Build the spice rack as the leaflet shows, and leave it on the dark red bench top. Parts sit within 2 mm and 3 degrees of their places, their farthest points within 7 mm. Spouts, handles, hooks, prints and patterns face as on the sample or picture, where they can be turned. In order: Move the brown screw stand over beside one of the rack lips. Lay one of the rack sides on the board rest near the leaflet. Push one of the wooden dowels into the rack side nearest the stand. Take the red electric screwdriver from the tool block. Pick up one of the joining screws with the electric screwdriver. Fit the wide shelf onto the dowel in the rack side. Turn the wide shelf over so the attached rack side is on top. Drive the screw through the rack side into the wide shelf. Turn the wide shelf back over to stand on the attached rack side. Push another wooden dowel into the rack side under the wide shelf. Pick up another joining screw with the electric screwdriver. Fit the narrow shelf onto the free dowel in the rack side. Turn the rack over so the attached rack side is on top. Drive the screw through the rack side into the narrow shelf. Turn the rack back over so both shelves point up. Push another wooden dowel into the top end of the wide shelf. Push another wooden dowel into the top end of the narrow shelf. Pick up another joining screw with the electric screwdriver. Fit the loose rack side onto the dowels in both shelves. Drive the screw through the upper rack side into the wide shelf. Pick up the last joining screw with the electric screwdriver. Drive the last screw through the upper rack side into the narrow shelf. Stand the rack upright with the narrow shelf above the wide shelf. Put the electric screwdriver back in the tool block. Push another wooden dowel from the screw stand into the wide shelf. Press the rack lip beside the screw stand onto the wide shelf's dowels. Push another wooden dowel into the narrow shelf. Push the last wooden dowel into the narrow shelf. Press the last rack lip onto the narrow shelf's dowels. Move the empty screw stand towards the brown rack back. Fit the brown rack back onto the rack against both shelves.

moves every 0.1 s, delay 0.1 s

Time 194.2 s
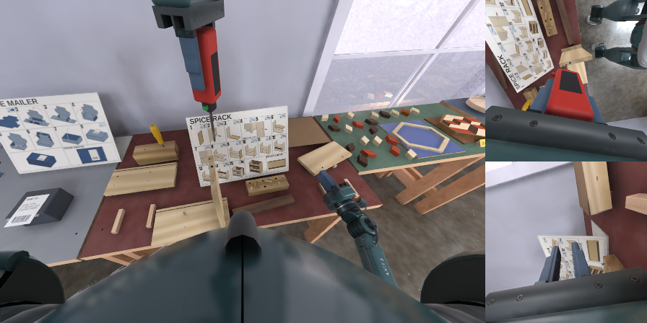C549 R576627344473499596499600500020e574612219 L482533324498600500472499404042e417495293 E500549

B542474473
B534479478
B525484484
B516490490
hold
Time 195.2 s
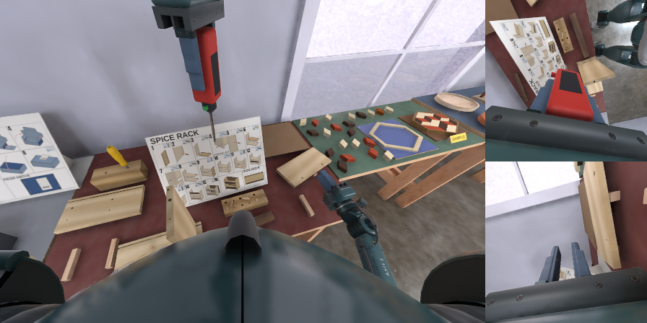C549 R576627344474499596499600500020e574613219 L482533324498600500472499404042e417495293 E500549

hold
L502508500500501500500
L506518502500502500500
L510531504500503500500
L513542504500504499500
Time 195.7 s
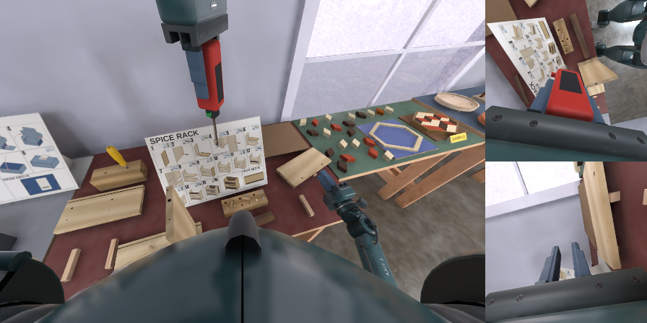C549 R576627344474499596499600501020e574613219 L484538324498600500470500404042e417496294 E500549

L514548505500504499500
L514548505500505500500e508518513
L515549505500505500500e510519513
L515549505500505499500e511520513
L514548505500505499500
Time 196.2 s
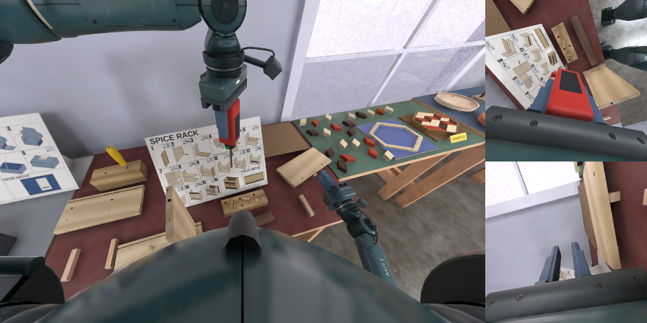C549 R576627344474499596499600500020e574613219 L492567327498600500461500408042e422509303 E500549

L514549505500504500500
L515549505500504500500
L515548505500505499500
L514546505500505499500e515522508
L513544504500504499500
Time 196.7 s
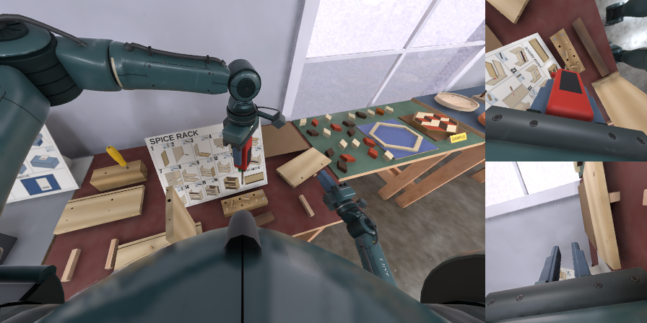C549 R576627344474499596499600500020e574613219 L500592330499600500454499411042e429520308 E500549

L510537503
L505528502501502500500
L502517501
L501510500
L500505500
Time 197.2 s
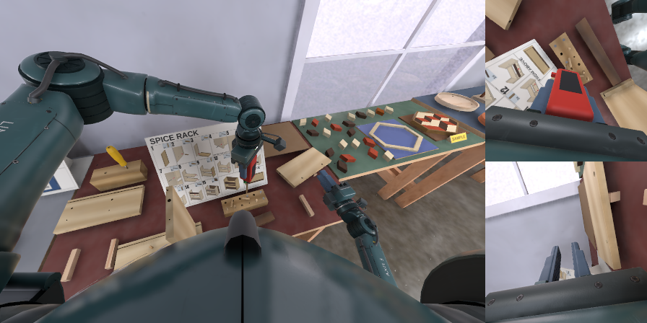C549 R576627344474499596499600501020e574613219 L503608331499600501451500413042e435530311 E500549

hold
hold
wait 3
L500498499
hold
L500499499
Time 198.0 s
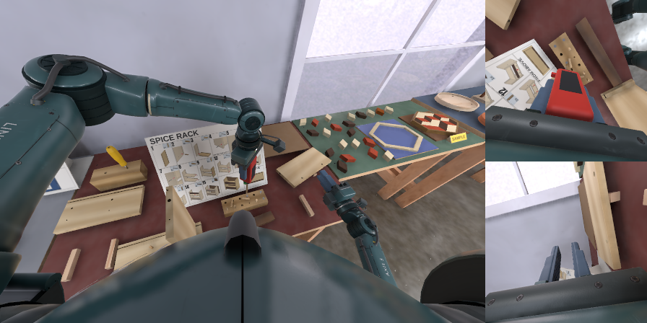C549 R576627344474499596499600501020e574613219 L503609331499600501451500413042e435530311 E500549

hold
hold
L500501500
L501502500
L501504499499500500500
L501505499
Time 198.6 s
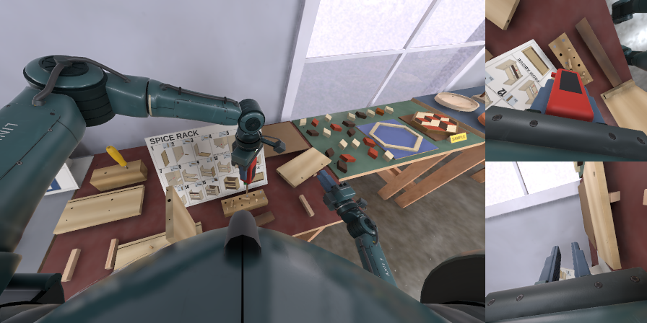C549 R576627344474499596499600501020e574613219 L503610330499600500451500413042e435531311 E500549

L501506500
L501506500
L500506500
L499506500
L499508499
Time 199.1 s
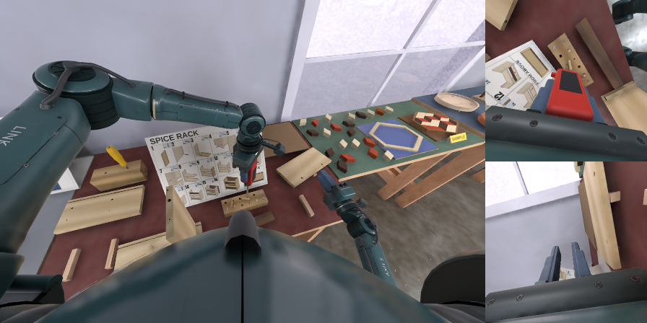C549 R576627344474499596499600501020e574613219 L504612331499600500451500413042e436533312 E500549

hold
hold
hold
hold
L499504500
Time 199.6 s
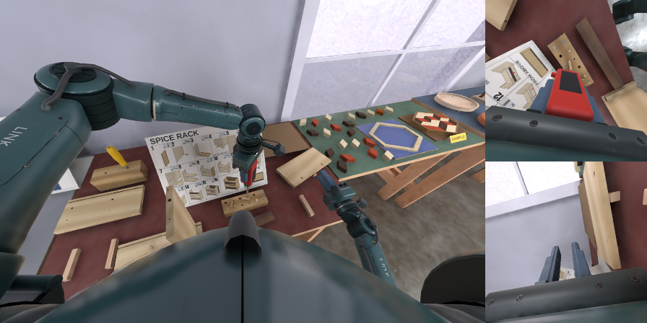C549 R576627344474499596499600501020e574613219 L504613331499600500451500413042e436533312 E500549

L499499500
L499494499
L500486499e498491499
L500481500e499488499
L500480500e497486498
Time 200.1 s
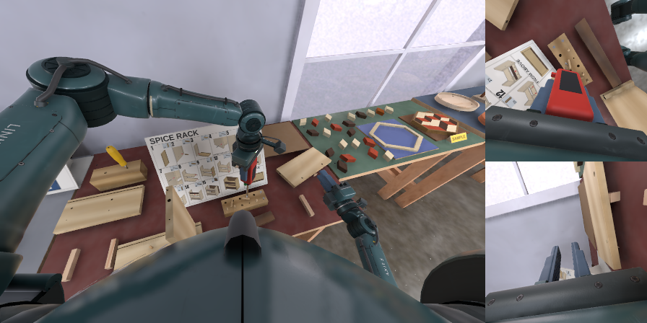C549 R576627344474499596499600501020e574613219 L503609330499600500451499413042e435531311 E500549

L500480500
L500481500
L500483500
L500489500
hold
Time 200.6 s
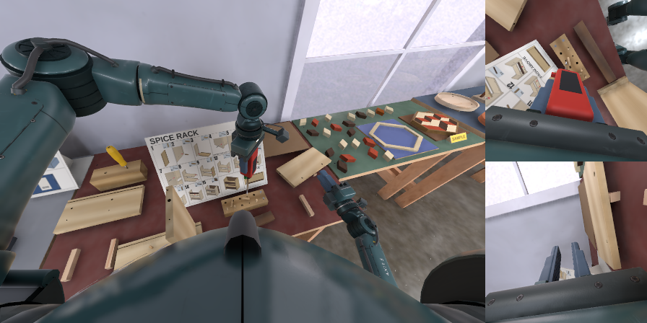C549 R576627344474499596499600501020e574613219 L503600330499600500451499413042e434526310 E500549

L500498500
hold
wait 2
L493495500
L484491500
L472484500
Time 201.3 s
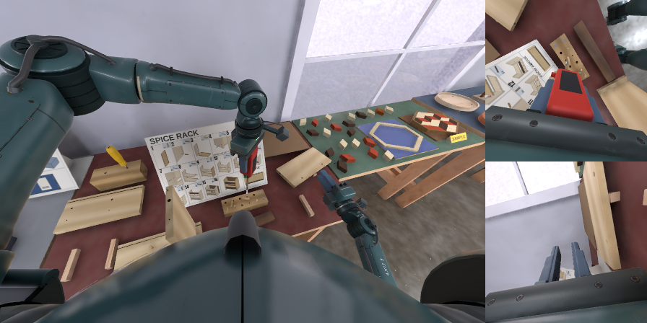C549 R576627344474499596499600501020e574613219 L502598330499600500451499413042e433525310 E500549

L464479499
L458476500e461486486
L457476500e461486483
L456475500e461488481
L457476499e462491479
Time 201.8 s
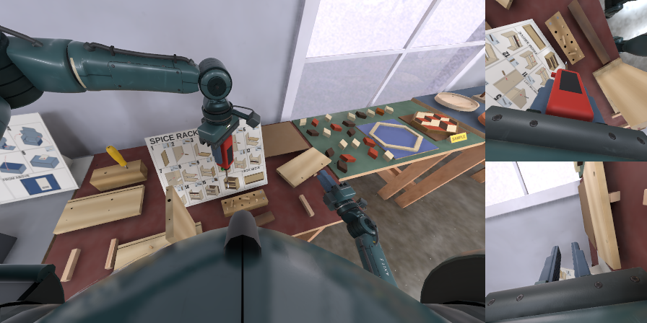C549 R576627344473499596499600501020e574613219 L483588331500600500451500413042e414519304 E500549

L457476500e465493478
L457476500e467493476
L457475500
L456475500
L457475500
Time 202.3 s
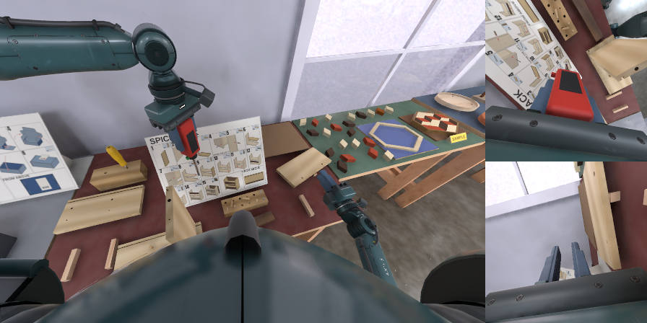C549 R576627344473499596499600501020e574613219 L457574330499600500451499413042e392515289 E500549

L457476500
L458476500
L460478500
L469482500e488498483
L480488500499500500500
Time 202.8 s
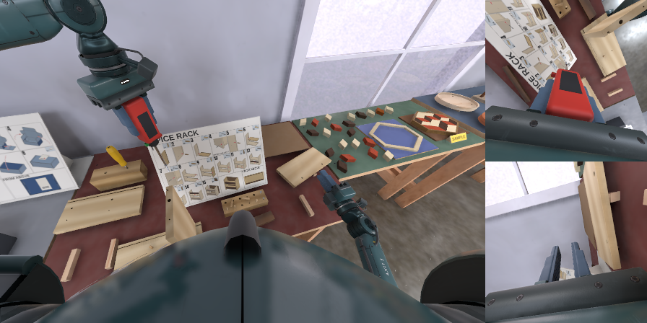C549 R576627344473499596499600501020e574613219 L435561330500600499451499413042e382516277 E500549

L490493500
hold
hold
hold
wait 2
L501500500
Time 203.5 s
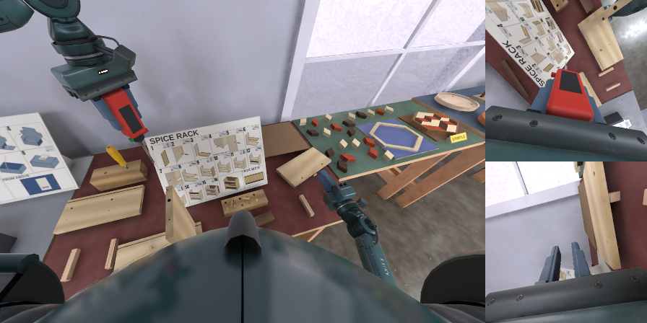C549 R576627344474499596499600501020e574613219 L431559330499600498451498413042e381515276 E500549

hold
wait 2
B498499502
B495494507
B490486515
B485479523
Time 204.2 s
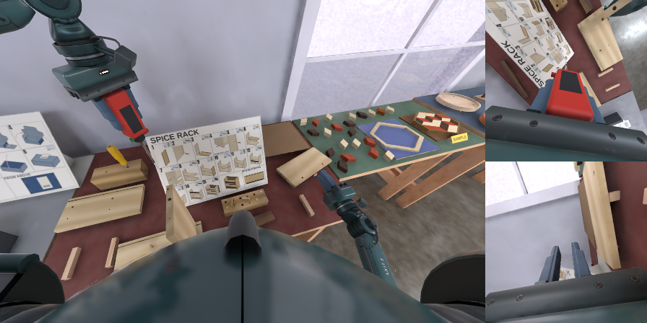C549 R576627344474499596499600500020e575612219 L431559330500600498451498413042e381515276 E500549

B480474530
B477469535
B475466538
B475465539
B476466538
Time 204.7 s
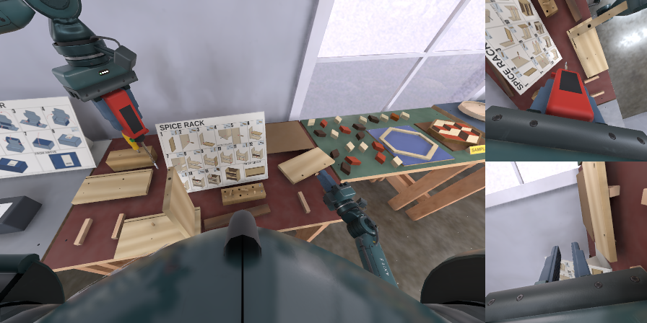C549 R576627344474499596499600501020e574613219 L431559330500600498451498413042e381515276 E500549

B477468536
B479471532
B483476527
B488483520
B492490512
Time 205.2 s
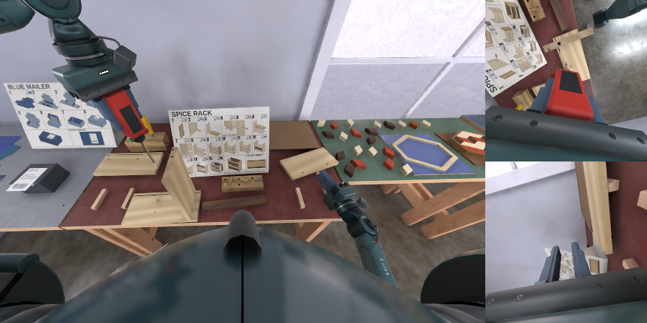C549 R576627344474499596499600501020e574613219 L431559330499600499451499413042e381515277 E500549

hold
hold
hold
hold
hold
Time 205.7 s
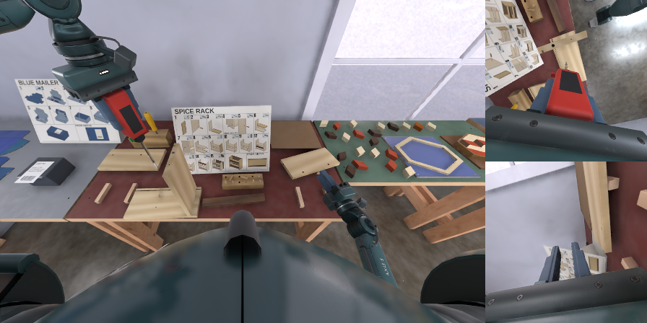C549 R576627344474499596499600500020e574613219 L431559330500600498451498413042e381515276 E500549

hold
Re504499499
Re509497499
R500500500500500500540e512496498
R500502501498501500540e514496498
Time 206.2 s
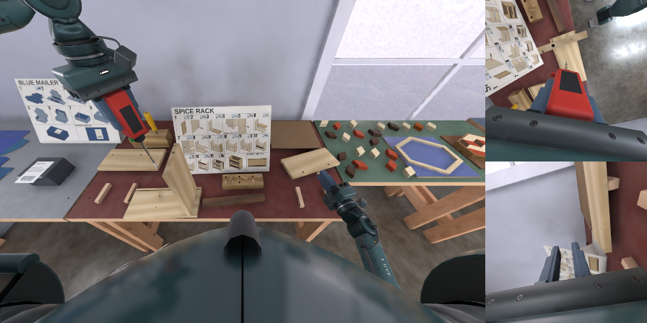C549 R576627344474499596499600501020e577612219 L431559330499600498451498413042e381515276 E500549

R500504503494503501540
R500507508491506501540
R499511512489511500540
R499512515495513499540
R500510517504513498540
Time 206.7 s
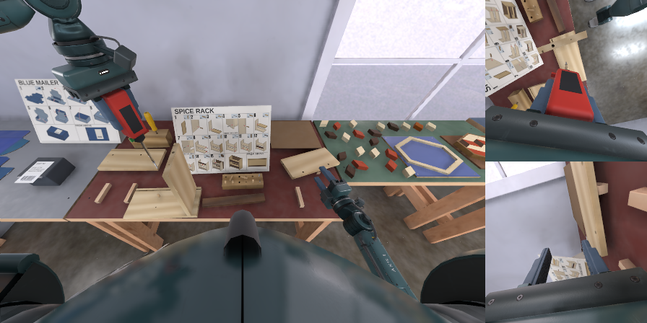C549 R576630348485512598498599488061e584610221 L431559330499600498451498413042e381515276 E500549

R500510516508511498540
R499511514509507499535
R498511511507504500500
R498509508e482500515
R500506504501500500500e501500506
